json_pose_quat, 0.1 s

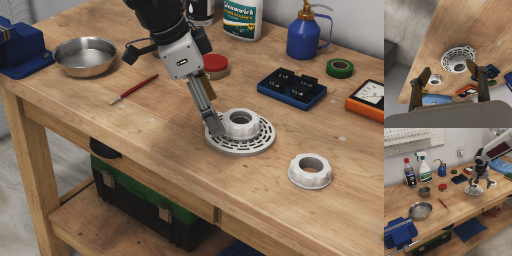R 671 -13 88, 28 -28 -92, 70 71 0, 104. Camera -15 -525 685, 62 51 -60, 63 -78 0
{"arm": {"position": [0.671, -0.013, 0.088], "rotation": [0.188, 0.371, 0.906, -0.080], "gripper": 0.104}}

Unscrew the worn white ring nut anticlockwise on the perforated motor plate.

{"arm": {"position": [0.717, -0.020, 0.077], "rotation": [0.186, 0.437, 0.875, -0.093]}}
